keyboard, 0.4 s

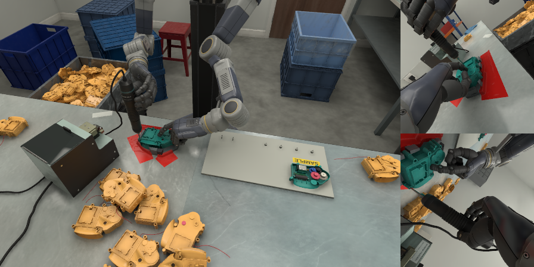R -198 428 548, -39 11 -92, 92 11 -38, 32, tips 19 23 124, 21 71 125, 4 70 126, -13 70 122, -28 68 109. L -77 593 544, -37 93 1, 93 37 -4, 0, tips 32 -78 95, 28 -110 121, 5 -40 64, -10 -37 59, -22 -37 54. Base. Camera 611, 0 71 70, 100 0 0

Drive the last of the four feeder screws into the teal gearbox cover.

R> r10 x14 thumb 0 -8 2 index 0 3 1 middle 0 2 1
